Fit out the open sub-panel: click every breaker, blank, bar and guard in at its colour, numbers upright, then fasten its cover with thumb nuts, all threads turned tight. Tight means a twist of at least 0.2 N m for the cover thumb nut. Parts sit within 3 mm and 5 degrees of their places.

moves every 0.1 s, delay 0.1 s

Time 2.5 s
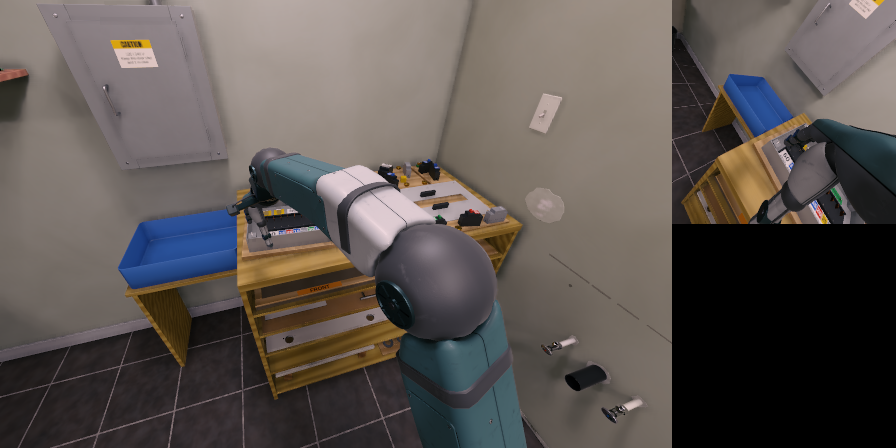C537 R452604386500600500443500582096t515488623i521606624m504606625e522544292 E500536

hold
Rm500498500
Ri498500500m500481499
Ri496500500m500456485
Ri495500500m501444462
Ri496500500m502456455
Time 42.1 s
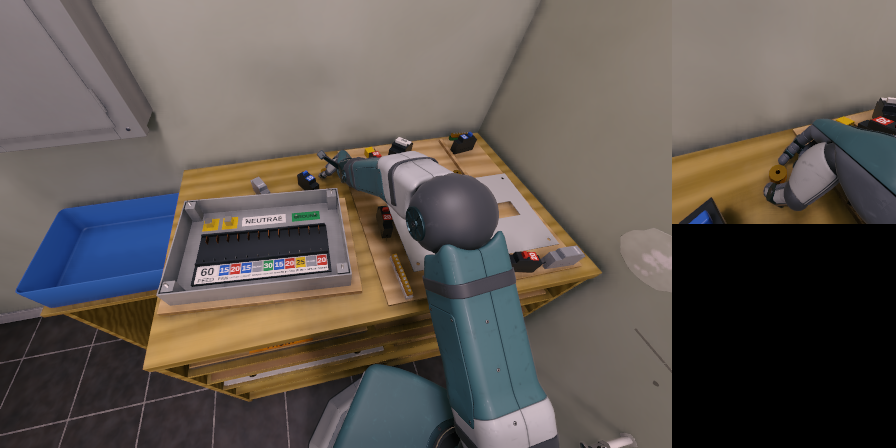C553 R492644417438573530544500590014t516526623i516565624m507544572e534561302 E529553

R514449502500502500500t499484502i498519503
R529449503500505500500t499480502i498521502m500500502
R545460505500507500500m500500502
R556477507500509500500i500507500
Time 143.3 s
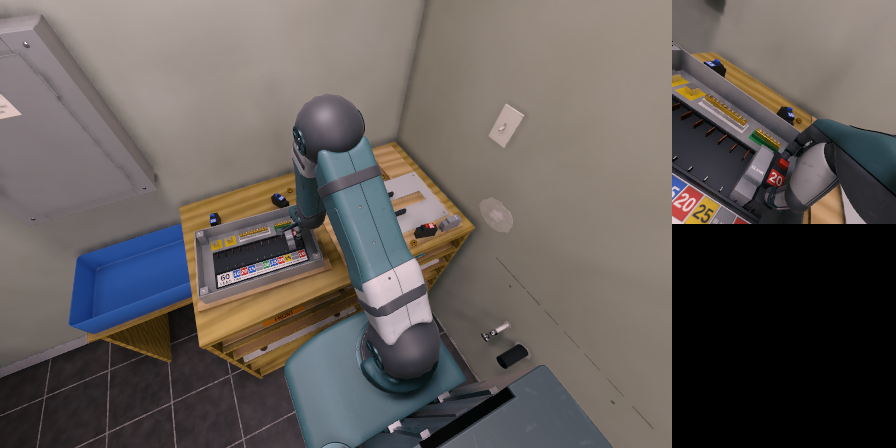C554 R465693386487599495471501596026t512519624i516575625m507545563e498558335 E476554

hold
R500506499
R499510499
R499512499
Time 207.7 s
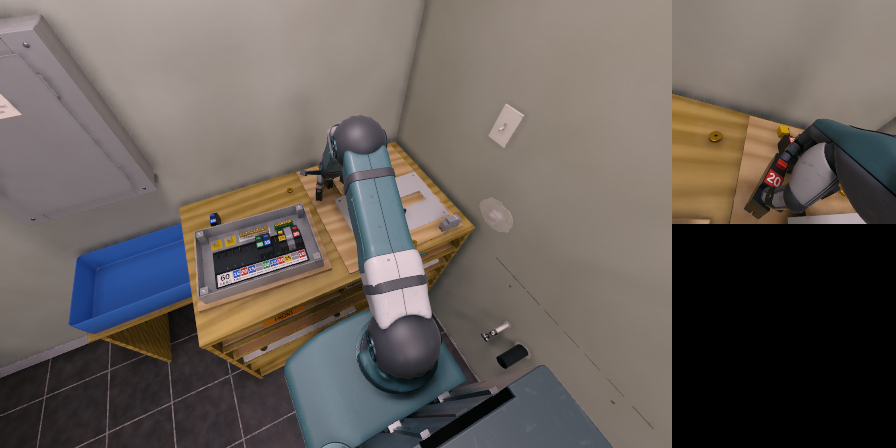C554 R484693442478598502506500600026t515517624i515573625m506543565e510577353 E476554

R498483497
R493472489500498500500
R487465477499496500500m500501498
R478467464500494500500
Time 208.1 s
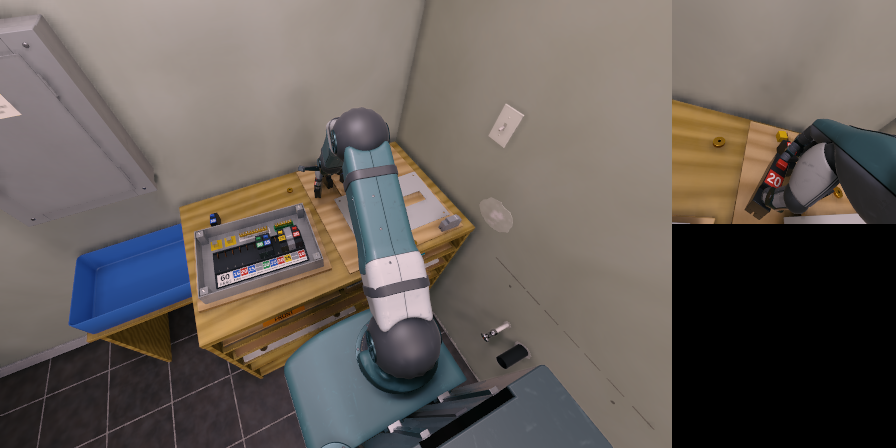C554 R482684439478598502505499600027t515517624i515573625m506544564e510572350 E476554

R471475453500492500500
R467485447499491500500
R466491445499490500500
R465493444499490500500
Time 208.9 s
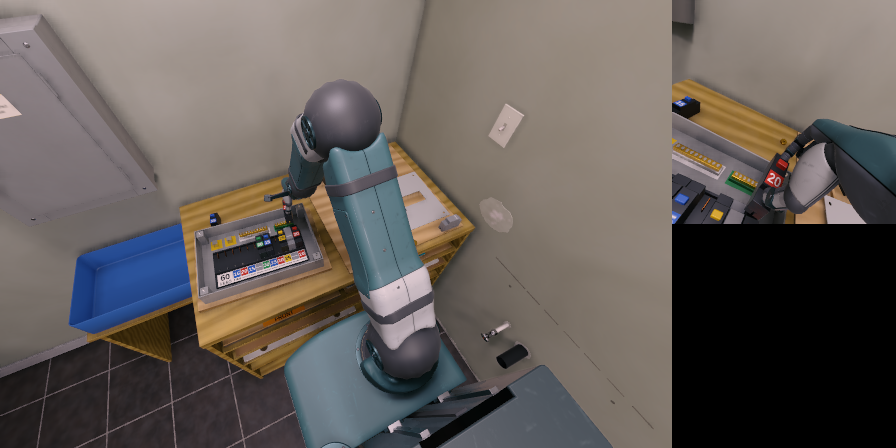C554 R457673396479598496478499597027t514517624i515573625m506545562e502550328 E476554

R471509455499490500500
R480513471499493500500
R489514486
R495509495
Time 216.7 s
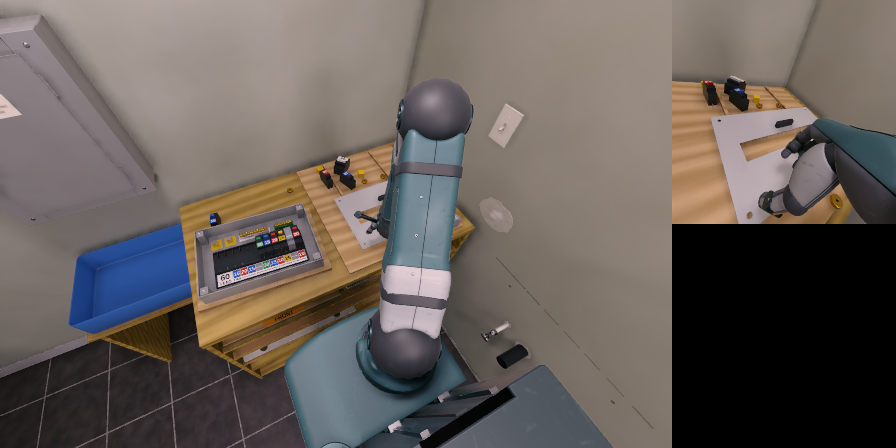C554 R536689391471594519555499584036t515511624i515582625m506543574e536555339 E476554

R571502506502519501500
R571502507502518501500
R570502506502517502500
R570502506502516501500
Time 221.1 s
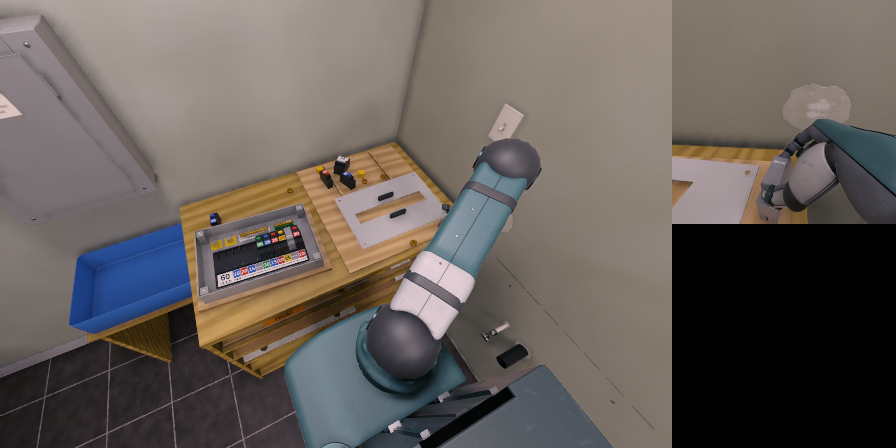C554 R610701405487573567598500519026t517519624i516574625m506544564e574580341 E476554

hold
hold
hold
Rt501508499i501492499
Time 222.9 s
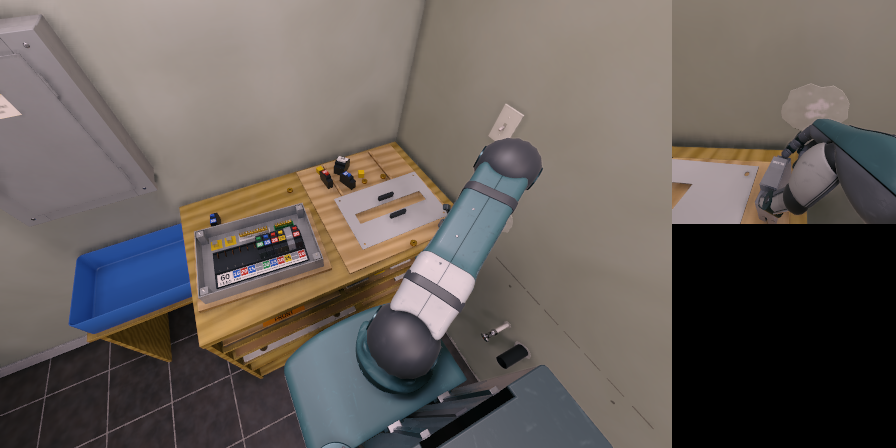C554 R610700404487573567598500519037t515511625i515582625m506543574e574580341 E476554

R499485501494492491500t500501500i500498500
R499489502488485484500t500505500i500494500m500500499
R499493503484481480500t500504500i500495500m500500501
R498496503484479478500
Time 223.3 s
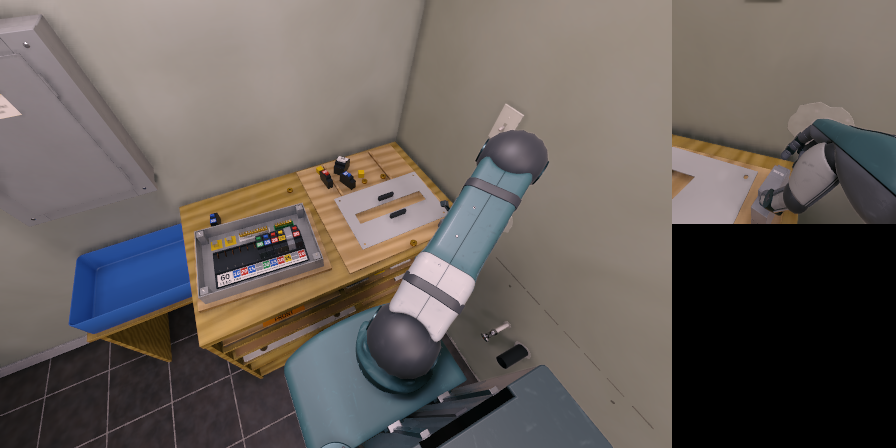C554 R610695404490580559595490530032t515514625i515579625m506543574e572575339 E476554

R497498503484479478500t500504500i500496500
R497498504484479478500t500504500i500497500
R498498504485479478500t500501500i500498500
R497499503485479478500t500505499i501494499m500501499
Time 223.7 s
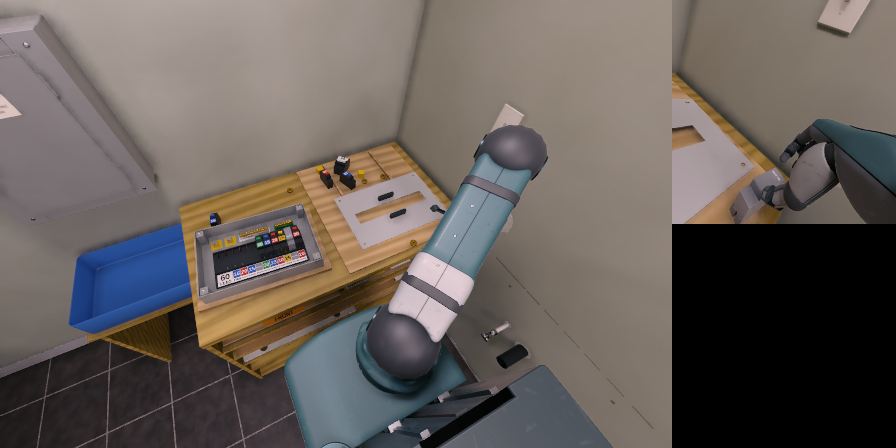C554 R610695405506594535571472564024t516519625i515573625m506543574e570572339 E476554

R497500502485479478500t499502500i500498500m500501500
R496500502485479478500t500506499i501494499m500500499
R496501502485479478500t499500500i499503500m500500501
R496501501485479478500t500499500
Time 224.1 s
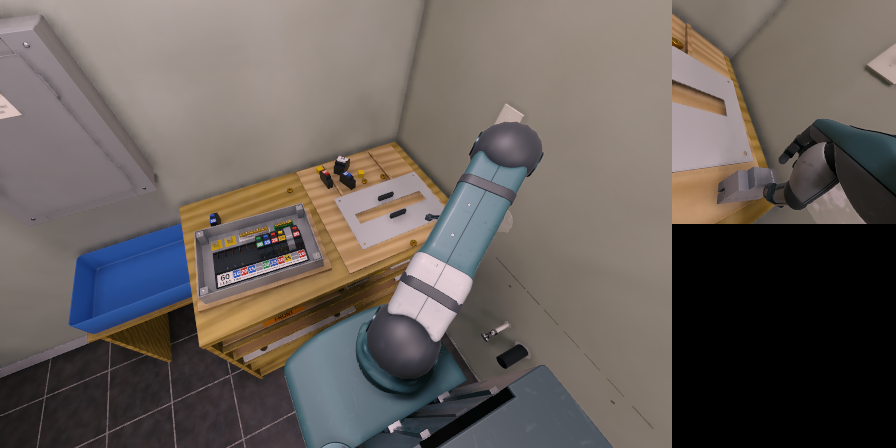C554 R609694405528594519538471588018t515523624i516569625m506544574e568571340 E476554

R496501501485479478500
R496501501486479477500
R497502500486479477500
R497502500487481479500
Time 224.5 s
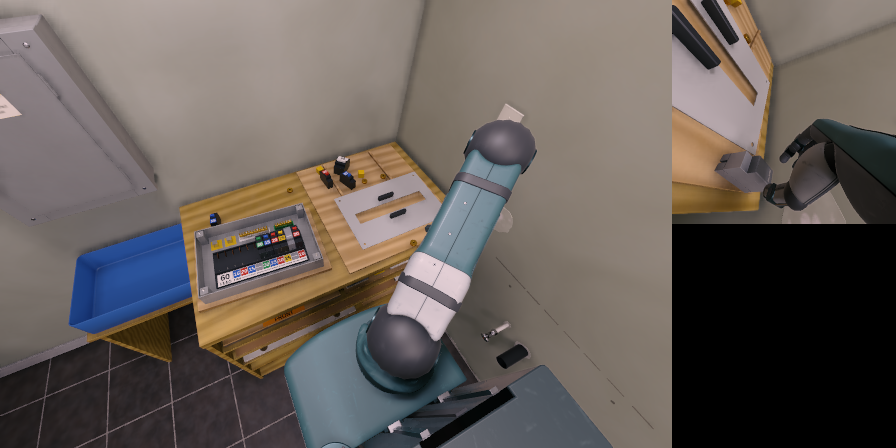C554 R609695405554583513501484599022t515521624i515572625m506544575e566571341 E476554

R498501500490485484500
R498501500493490489500
R499501500497495494500
R500500500499498498500
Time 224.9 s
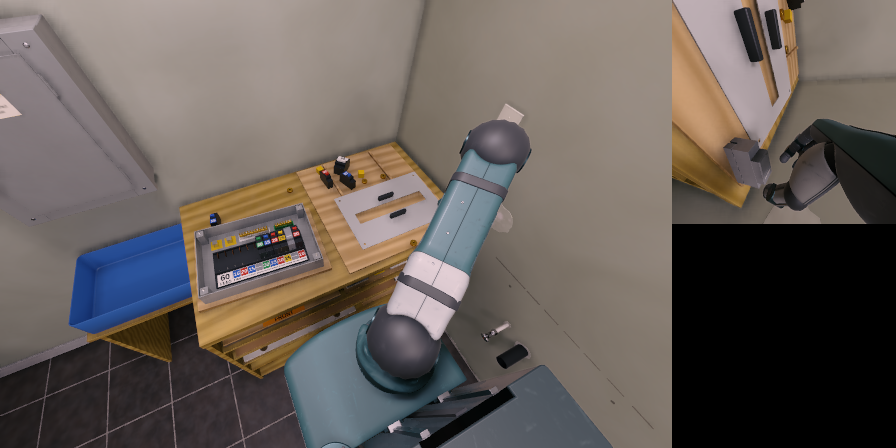C554 R609695405568572514480500598022t515521624i515572625m506544575e565572342 E476554

hold
hold
R501507502500502503500
R502514505499503505500
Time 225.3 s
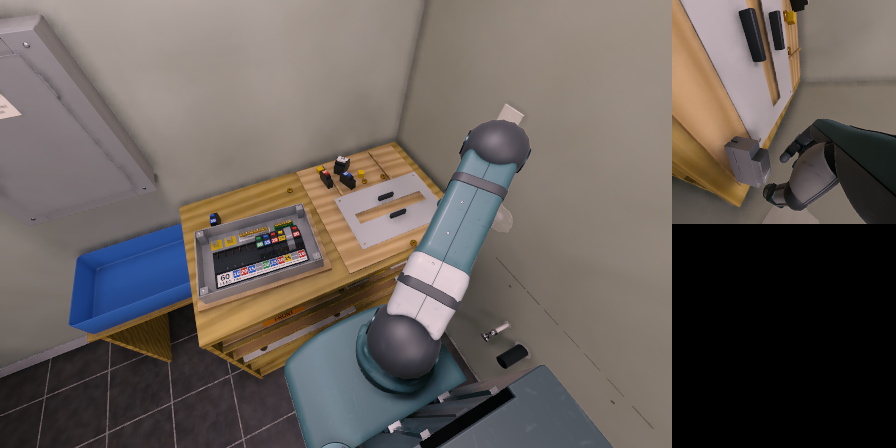C554 R609695405569571515479500598022t515521624i515572625m506544575e565572342 E476554

R501517504499502504500
R500514501500501502500
R499508500
hold
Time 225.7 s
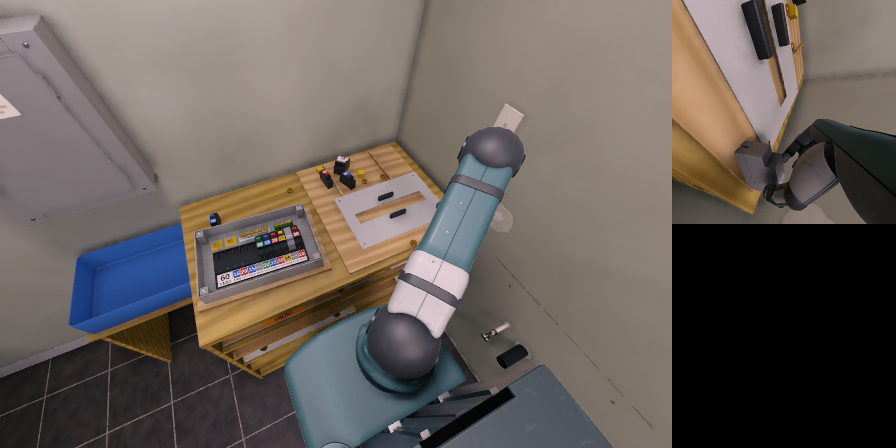C554 R609701406565575512482500598022t515521624i515572625m506544575e566577344 E476554

hold
Rt500505500i500496500
hold
Rt500505500
Rt500504500i500496500
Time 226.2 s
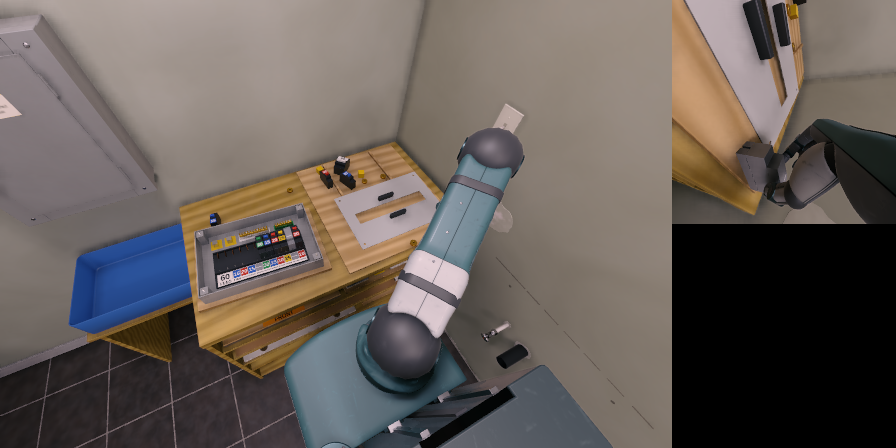C554 R609702406565575512482500598017t515524624i515570625m506544575e567577345 E476554

Rt500504500
Rt500504500i500496500
Rt500504500i500496500
Rt500499500
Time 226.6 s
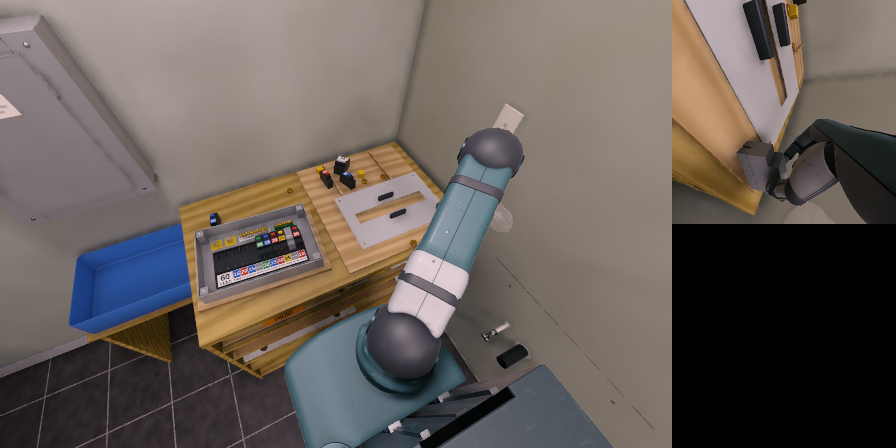C554 R609702406565575512482500598012t515528624i515567625m506544575e567577345 E476554

Rt500502499i500498499m500500499
Rt500507498i501495498m500500497
Rt501509498i501495499
Ri501494499m500500497
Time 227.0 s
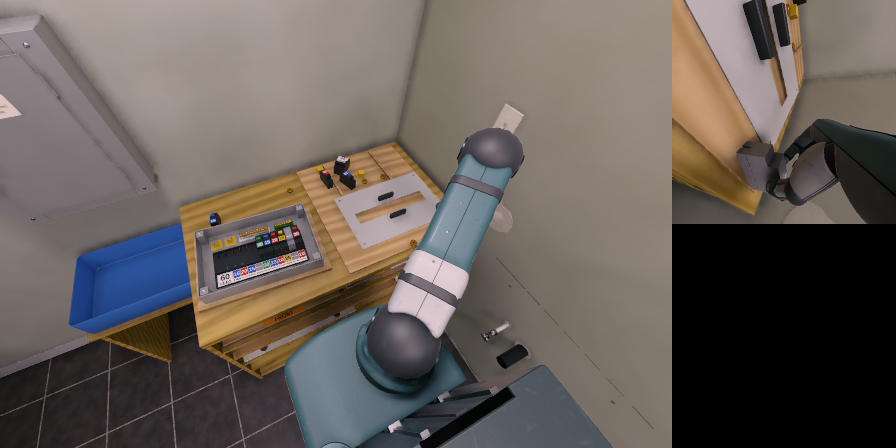C554 R609702406565575512482500598011t515528624i515565625m506544574e567577345 E476554

Rm500500497
Ri501493498m500500497
Rm500500497
R500500500500501501500m500500497
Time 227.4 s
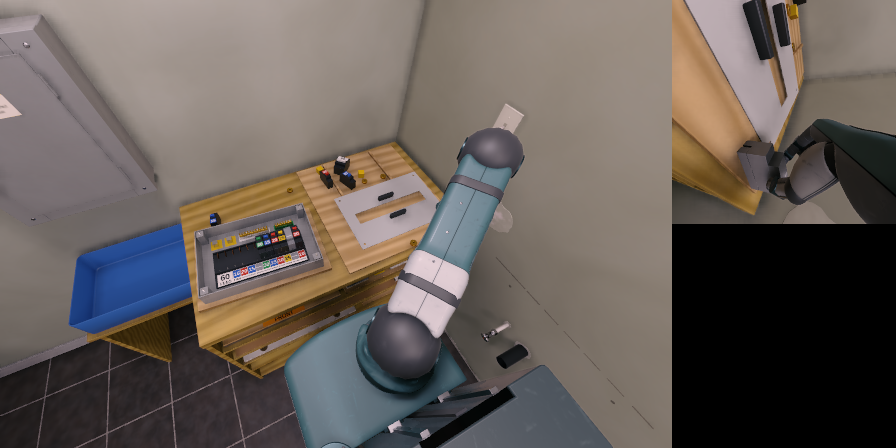C554 R609702406565575512482500598009t516530624i515565625m507544570e567577345 E476554

R501500500499503505500
R502500501499507510500m500500497
R503499501499513517500
R504498502499518522500m500500497
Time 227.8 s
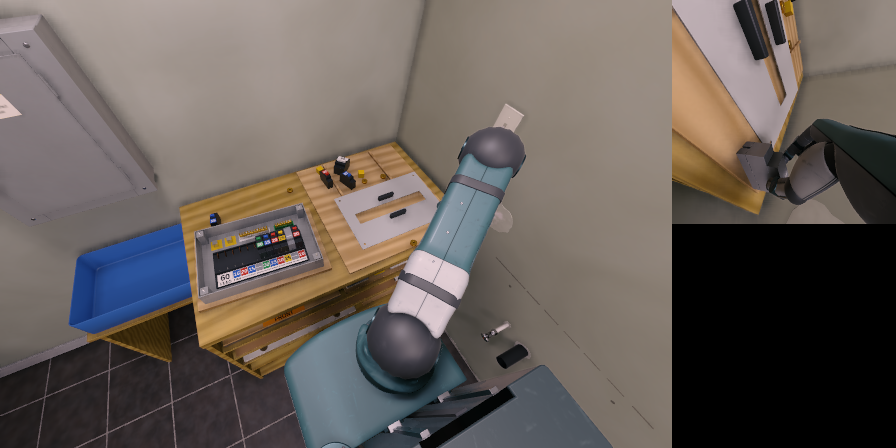C554 R609702406560580508487499599009t515530624i516565625m507544567e567577344 E476554

R504499502500522524500
R504499501502524523500
R504499501504525521500m500501498
R504500500506526520500
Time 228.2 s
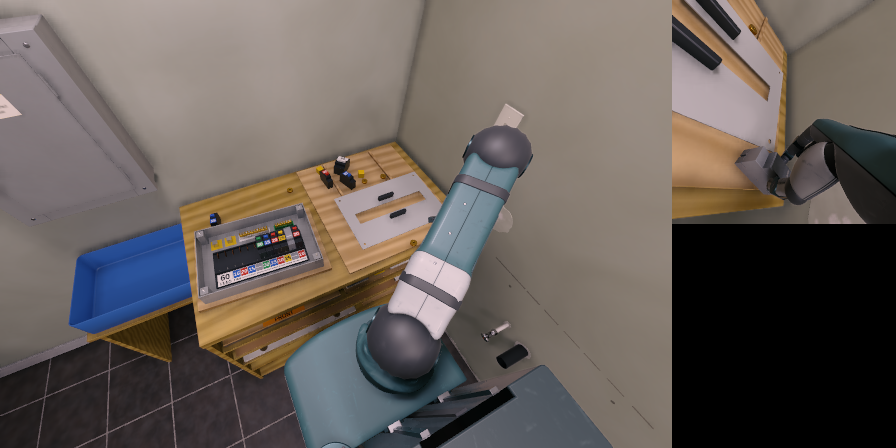C554 R610702406531595495517499598009t515530624i516565625m507544564e568575342 E476554

R504500499508527519500
R504500499509528518500
R503501498511528516500
R503501497513527515500
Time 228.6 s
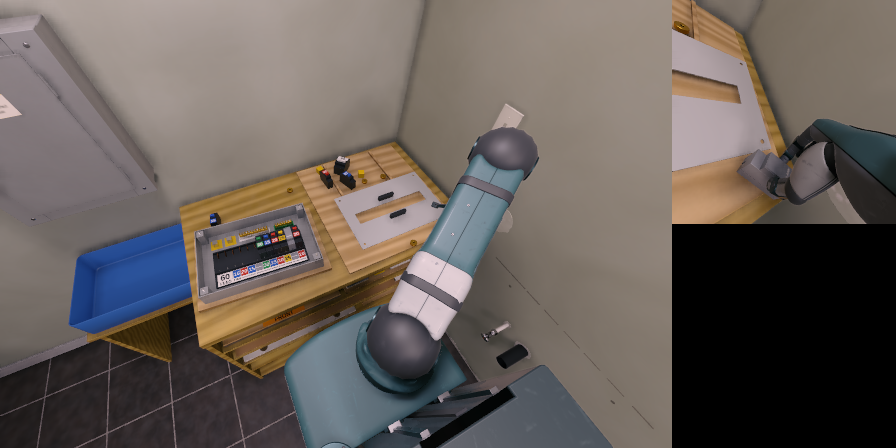C554 R610702406502600499554500584010t515530624i516565625m507545562e570575341 E476554

R502501496514527514500
R502502496516526513500
R501502496519525512500
R500502495521524511500
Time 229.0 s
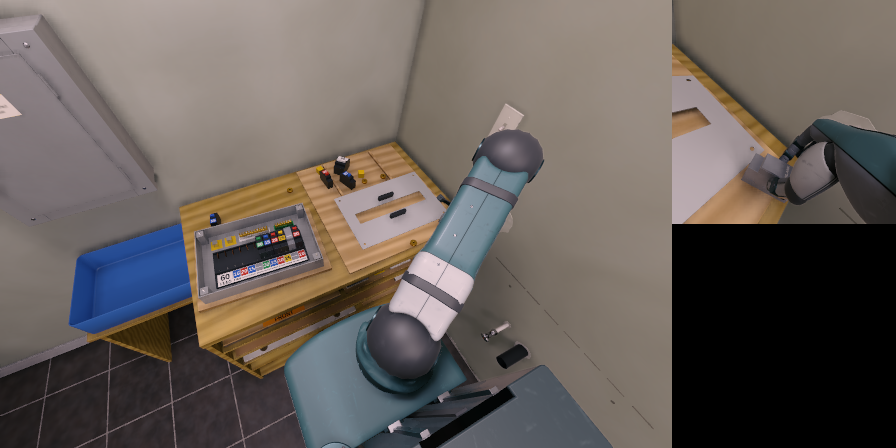C554 R610702406485596522582500557010t515530624i516565625m507545562e571575340 E476554

R500503495523522510500
R500504495523520508500
R499503497519514506500
R499503498514509504500
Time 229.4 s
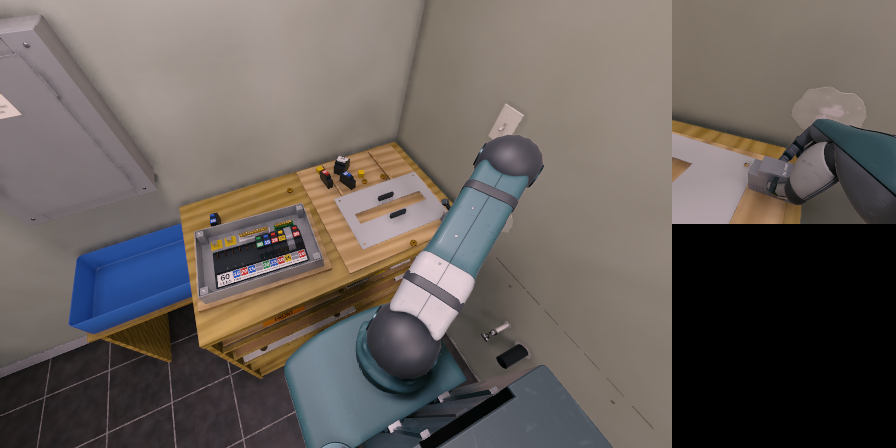C554 R611702405485581556596500527010t515530624i516565625m507545562e573579341 E476554

hold
R500501499502501500500
hold
hold
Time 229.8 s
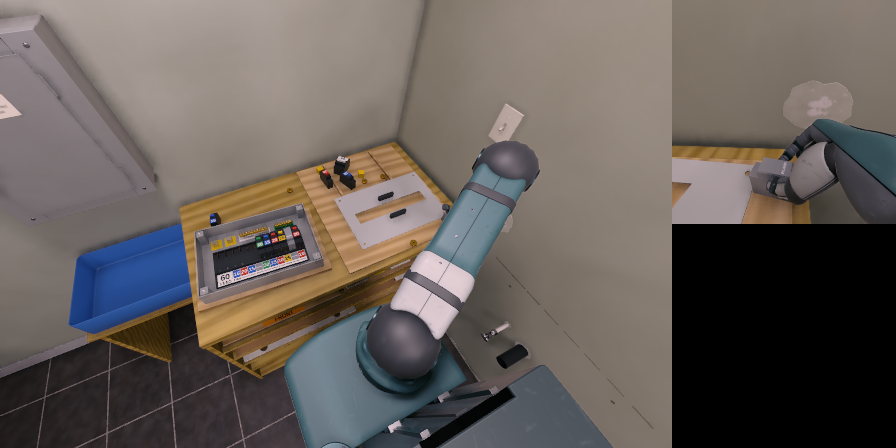C554 R610702405487573567598500519010t515530624i516565625m507545562e574582342 E476554

Rt501505499i500495499
Rt500502500i500498500
Rt500499500i500501500
Rt500497500i500503500
Rt500495500i500505500
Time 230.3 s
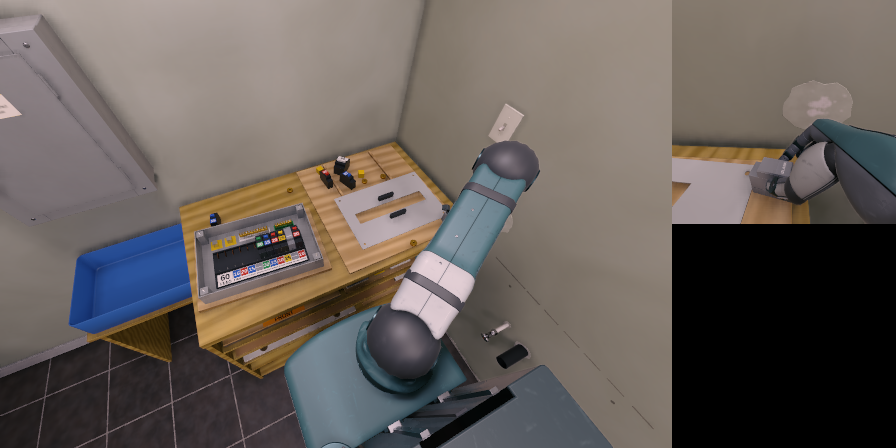C554 R610702405487573567598500519012t516529624i515566625m507545562e574582342 E476554

hold
Rt500495500i500502500m500499503
Ri500501500m500499507
Rm500498508
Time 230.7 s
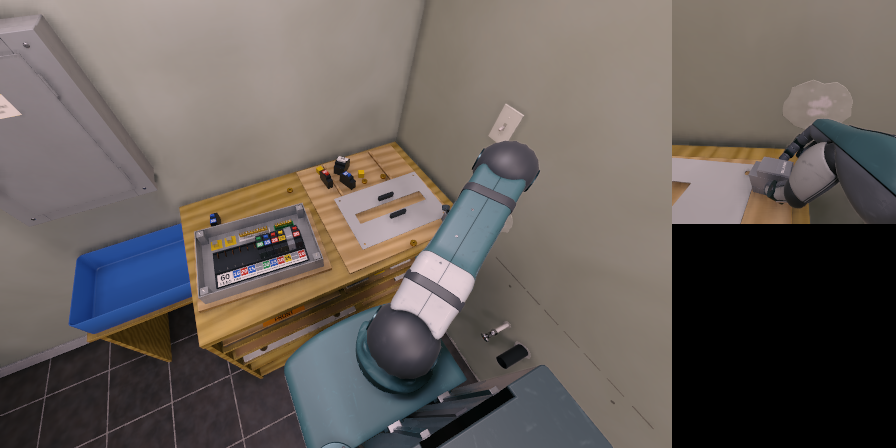C554 R610702405487573567598500519018t516525624i515570625m507545563e574582342 E476554

Ri500501500m500499507
Rm500500505
Rm500501504
hold
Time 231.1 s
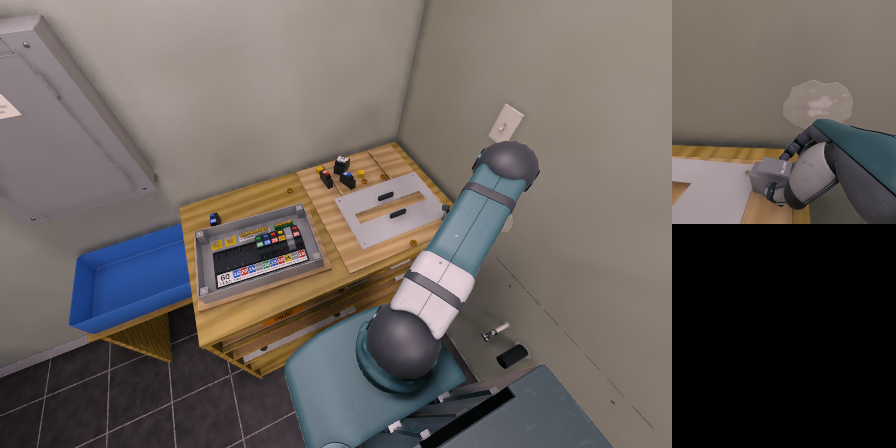C554 R610702405487573567598500519019t515523624i515571625m507543572e574582342 E476554

hold
R499492500
R499484500499499499500t500493500i500506500
R499482501495493492500t500489500i500511500
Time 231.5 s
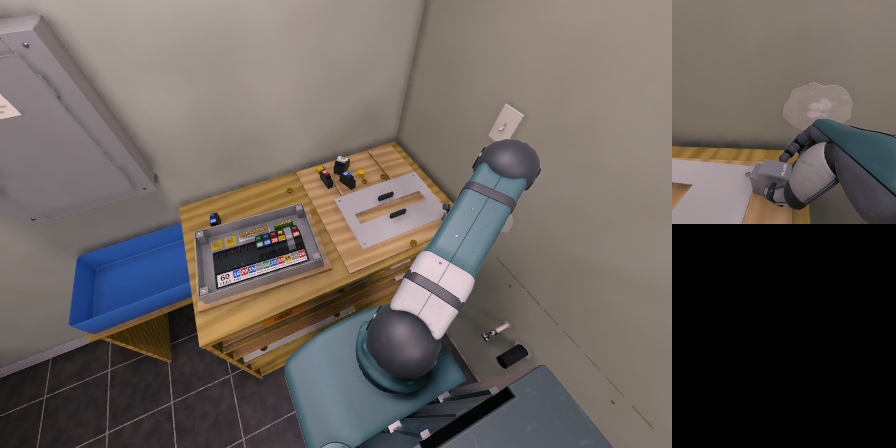C554 R610701405487573567598500519020t515522624i515571625m507544574e574581341 E476554

R500484503489486484500
R499490503485481480500
R498495503484480478500
R497497503484479477500
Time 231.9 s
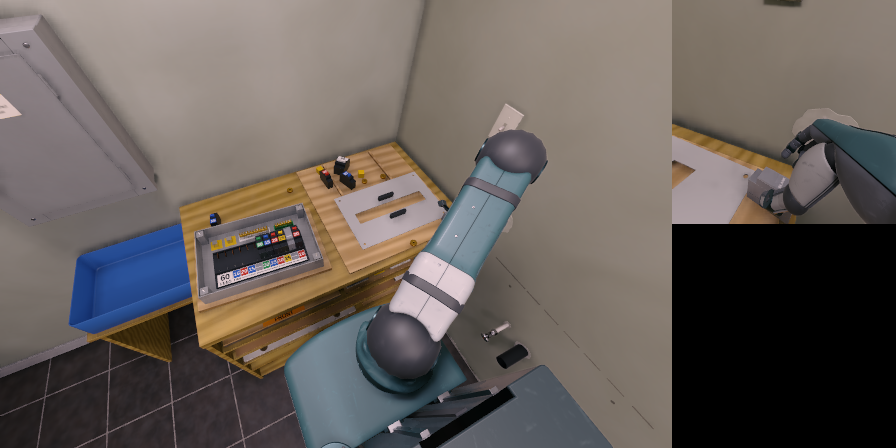C554 R610695405493585552590483541036t515512624i515582625m507544574e572575339 E476554

R497498503484479477500
R497499503484479478500
R496499503485479478500
R496499502485479477500
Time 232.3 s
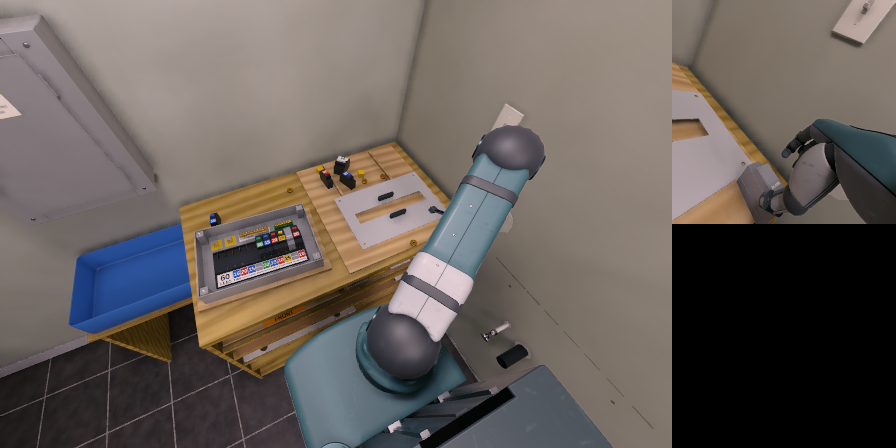C554 R610695406510595531564470571036t515512624i515582625m507544574e570573339 E476554

R496499502485479477500
R496500502485479477500
R496500502485479477500
R495501501485479476500
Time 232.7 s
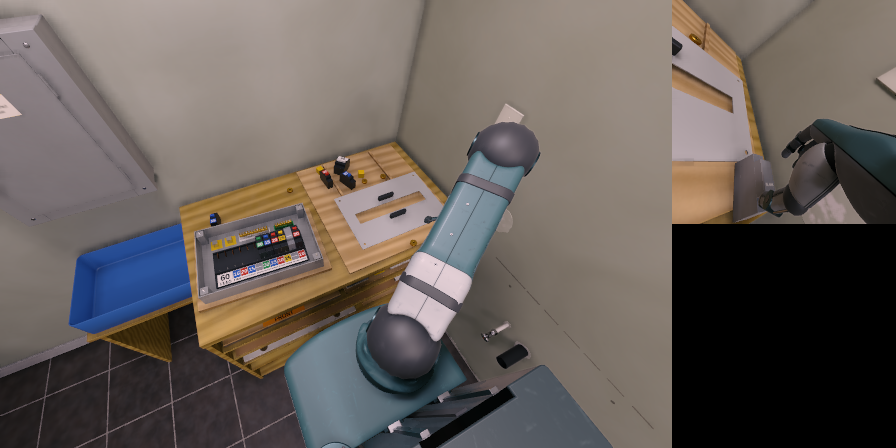C554 R609695406535592517528472592036t515512624i515582625m507544574e568572340 E476554

R495501500485479476500
R496502500486479477500
R497502500487481478500
R497502500490485482500
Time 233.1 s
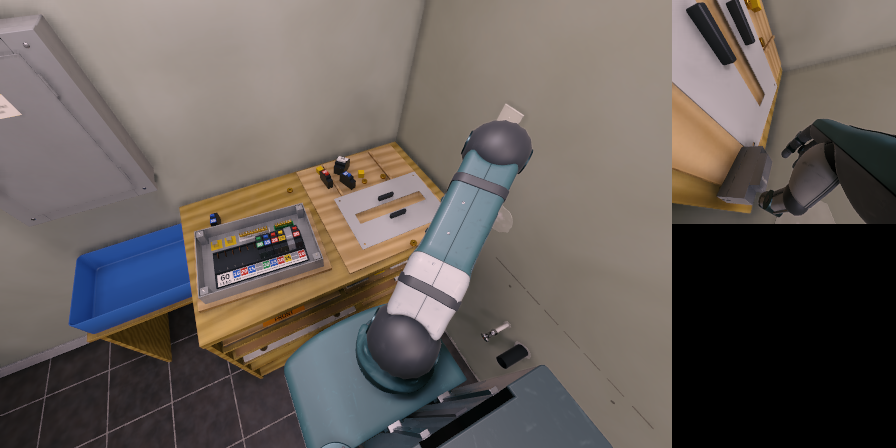C554 R609695406560578514491489599036t515512624i515582625m507544574e566572342 E476554

R498501499493490488500
R499500499496495494500
R500500500
hold
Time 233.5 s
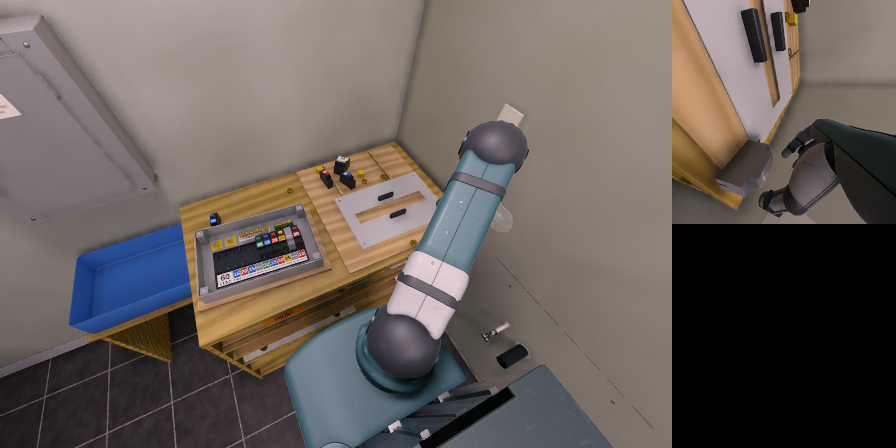C554 R608695406570570516477500597036t515512624i515582625m507544574e565573343 E476554

hold
R501505502
R502511504
R502514503
R501512501
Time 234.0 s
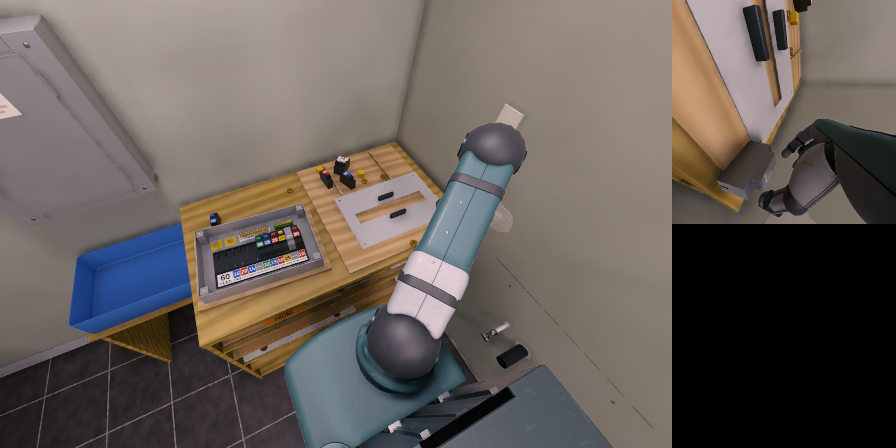C554 R609697407570570516478500597036t515512624i515582625m507544574e566575344 E476554

hold
R499502500
hold
Rt500507500i500495500
hold
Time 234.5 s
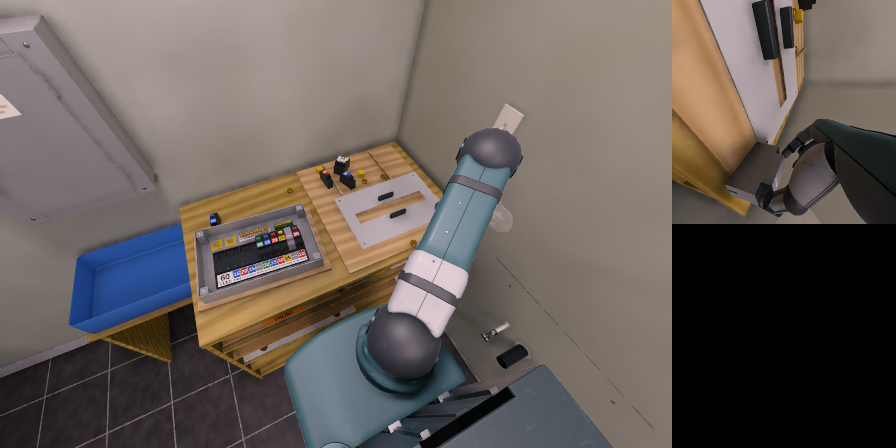C554 R609700407570570516478500597036t515512624i515582625m507544574e566578345 E476554

Ri500495500
Rt500504500i500495500
Rt500503500
Rt500501500i500499500
Rt500505499i500496500m500500499
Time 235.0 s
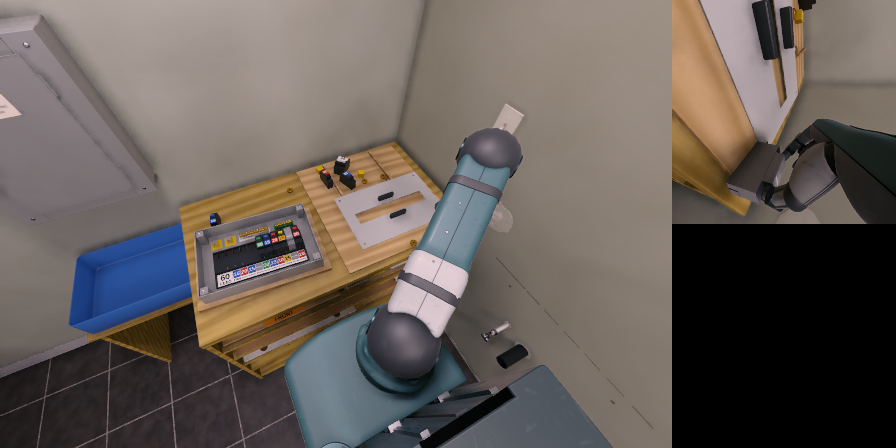C554 R609700407570570516478500597027t515518625i515576625m507544574e566578345 E476554

Rt501509498i501492499m500500497
Rt500510499i501491499
Rt500510498i501489498m500500497
Rm500500497
Rt500510498m500500497
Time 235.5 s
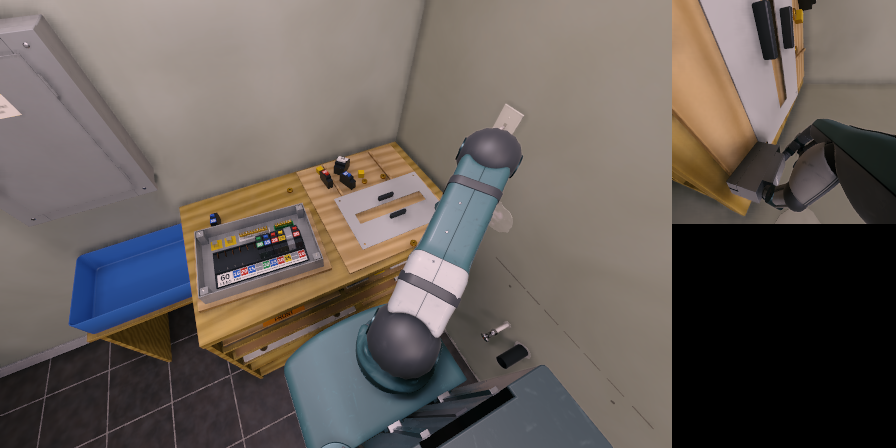C554 R609700407570570516478500597025t516520624i515576625m507544571e566578345 E476554

Rm500500497
R500502500500500501500
R501506500500501502500m500500497
R502506501499505508500
R503504502497511518500
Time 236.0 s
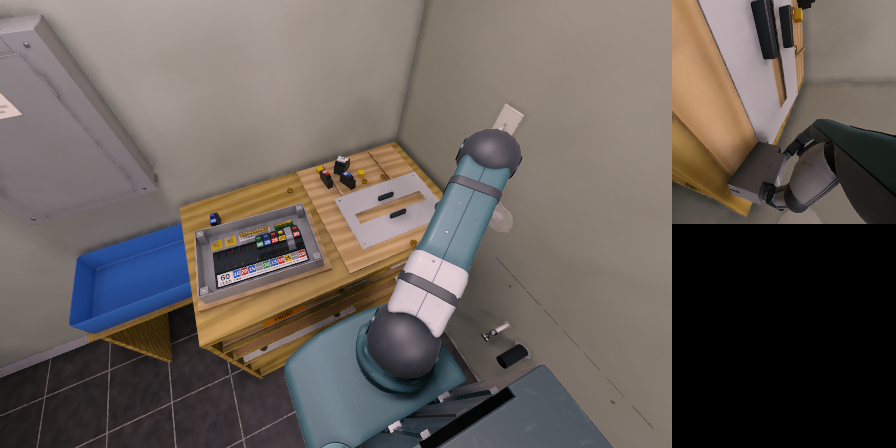C554 R609701407568571515479499598025t513519624i515575625m507544567e567578345 E476554

R505502502497517524500t504511499m500500497
R506502502498521526500
R505503501500523526500
R505503500502525525500
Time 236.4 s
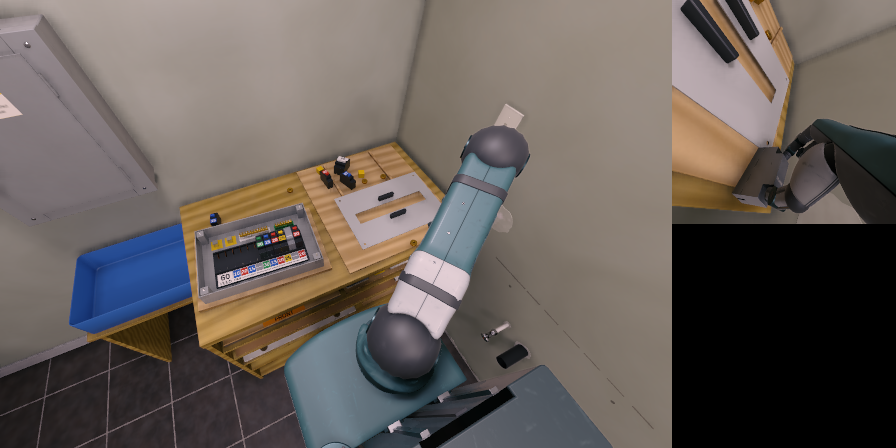C554 R610701408543590499504498600025t512520624i515576625m507544564e567575343 E476554

R505504499504527523500t507511499m500501499
R505505498506528521500
R503505498507528520500
R502505497509528518500
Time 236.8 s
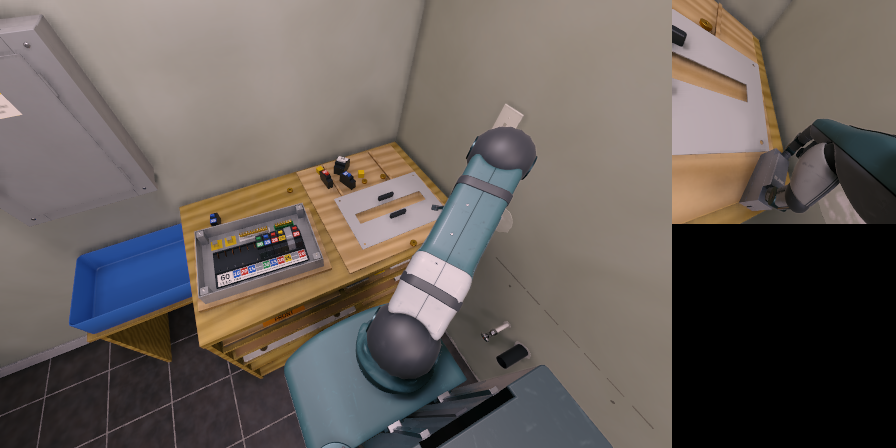C554 R611700408512599496542499591026t511520624i515576625m507545563e569575342 E476554

R502506497511528517500
R502506496513529516500t508511499
R502506495515528514500
R501507495517527513500
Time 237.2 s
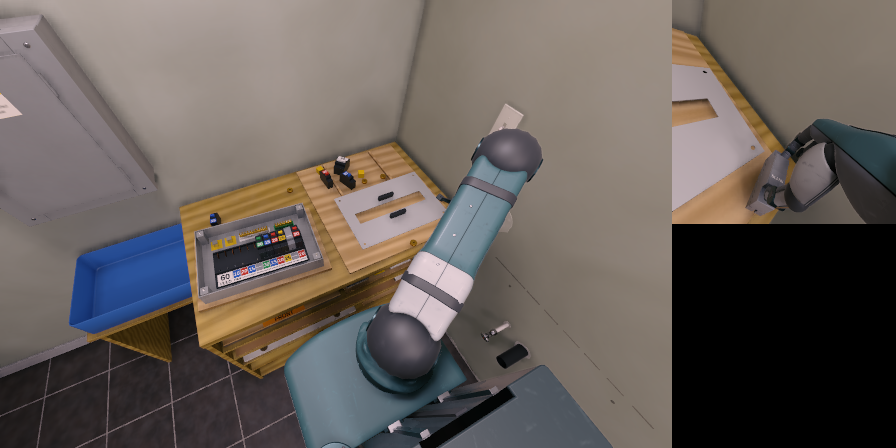C554 R611700407491599509571500571026t513520624i515576625m507545562e571575341 E476554

R500507495516523510500
R500507496513516507500
R500505498508510504500t501505499i500495499
R500502498t498500500i499500500
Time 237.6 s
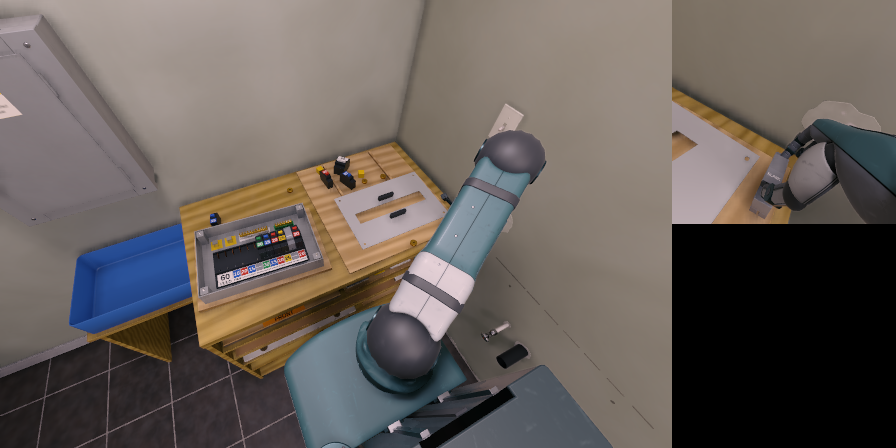C554 R611701407483592535590500544026t518520624i515576625m507545562e572575340 E476554

R501500499t498498500i500502500
R500500499t498497500i500503500
R500500501498497498500
R499499503493491496500
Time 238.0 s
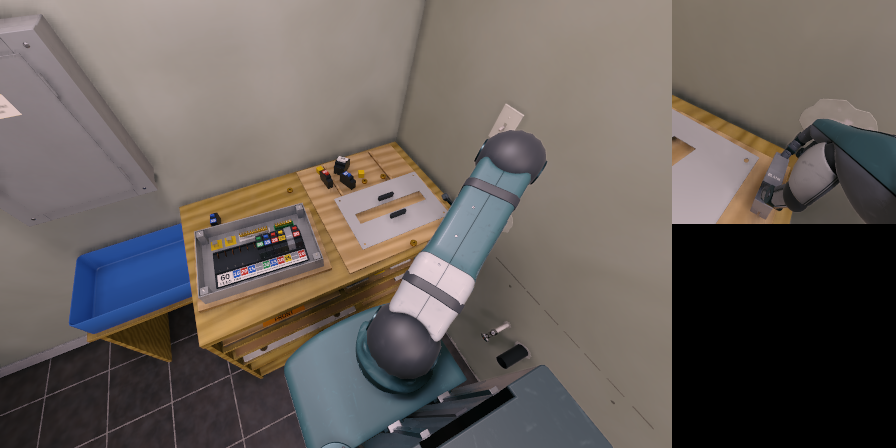C554 R611700406482591537591500542029t516518624i515578625m507545562e572575340 E476554

R499499504492490496500t499505500i500496501m499499512
hold
R500499501499498499500i500495500
Rt500501500i500498500m500500503
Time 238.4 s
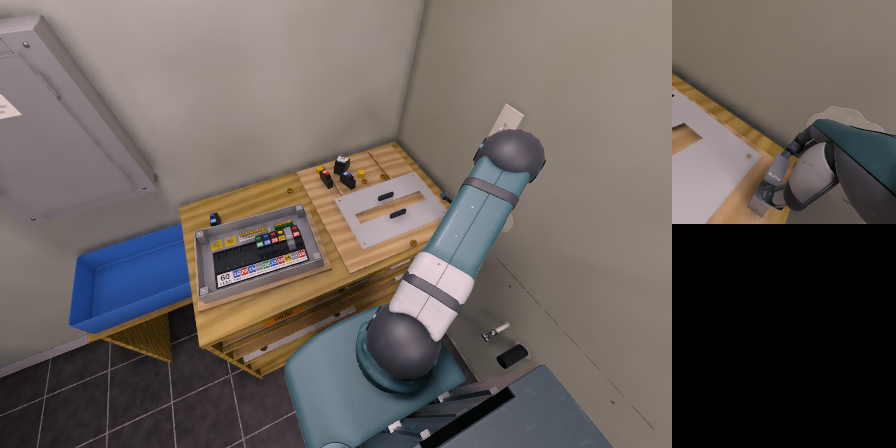C554 R611700407483595528586500551026t515519625i515578626m506543573e571575340 E476554

R500500500t500505499i501494499m500500499
Rt500510498i501490498m500500497
R500496499
R500490500t501511498i501489498m500500497
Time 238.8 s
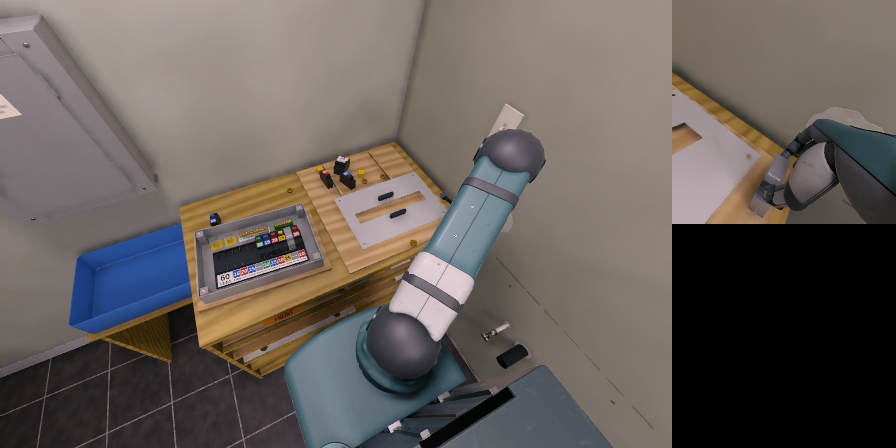C554 R611700407484595527586500552025t515520624i515576625m506544572e571575340 E476554

R500484500m501500497
R500482500m501500497
R500485500m500500497
hold
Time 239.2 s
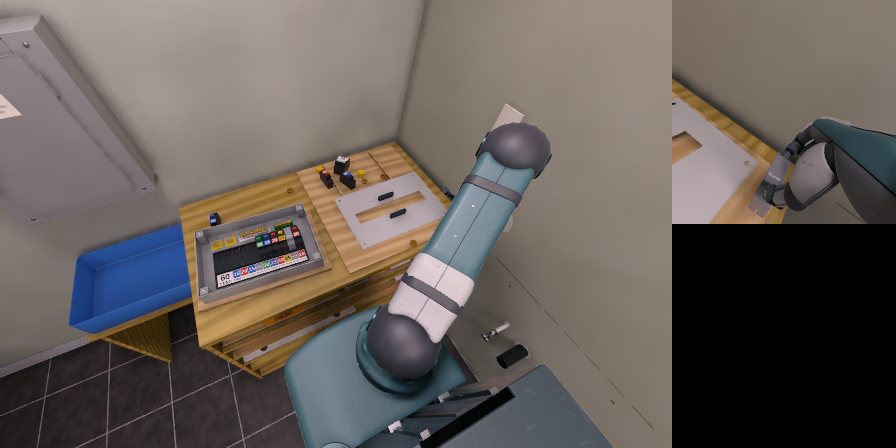C554 R611694407484595528586500552025t515520624i515576625m507544569e570570338 E476554

R500498500m500500497
hold
hold
R491498498500499500500m500501497
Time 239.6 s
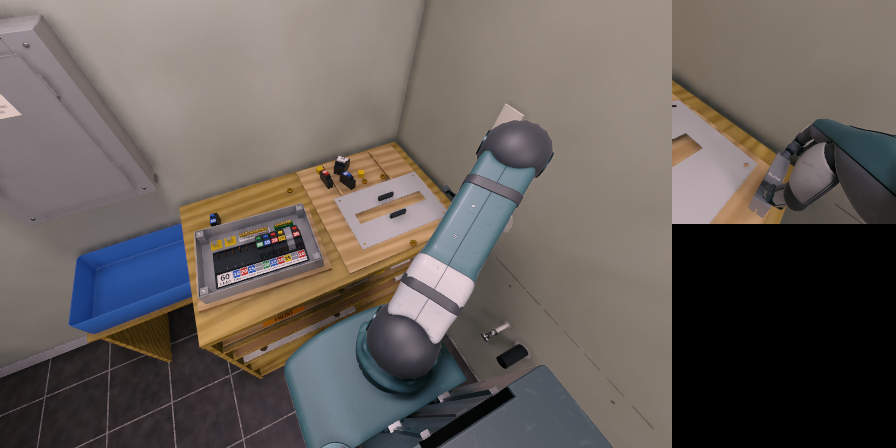C554 R611693407484595528586500552025t515520624i515576625m506544566e569569337 E476554

R481496497500497500500
R465493494500495500500
R450490491500493500500
R439488489500491500500
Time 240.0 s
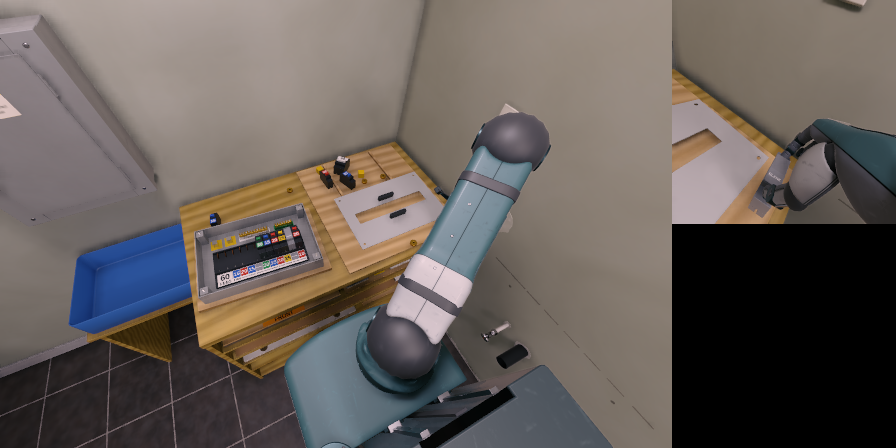C554 R600691405482595527583500556025t515520624i515576625m506545563e566566337 E476554

R434487489499489500500
R431487490499488500500
R430487490500487500500
R430487489500486500500
